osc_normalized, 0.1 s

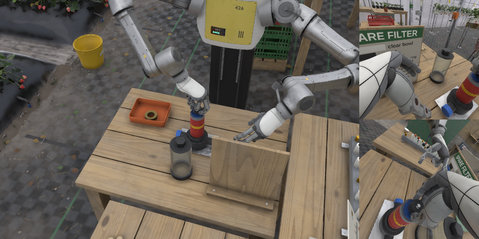R 550 -27 216, 0 0 -100, 25 97 0, 26, tips 15 29 134, 26 71 135, 7 71 135, -11 47 60. L 603 170 202, -16 -62 -77, -97 25 0, 85, tips 10 0 134, 25 -101 136, 7 -101 135, -11 -44 71. Base. Camera 1483 216 1186, -65 -22 -73, -30 95 -2

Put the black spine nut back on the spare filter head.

[0.000, 0.001, 0.004, 0.001, 0.002, 0.061, 0.50, 0.000, -0.014, 0.001, 0.000, 0.006, 0.000, 0.000, 0.006, 0.000, 0.000, 0.000, 0.000, 0.000, 0.000, 0.000, 0.000, 0.000, 0.000, -0.64, 0.000, 0.000, 0.000, 0.000, 0.000, 0.000, 0.000, 0.000, 0.000, 0.000, 0.000, 0.000, 0.000, 0.000, 0.000]
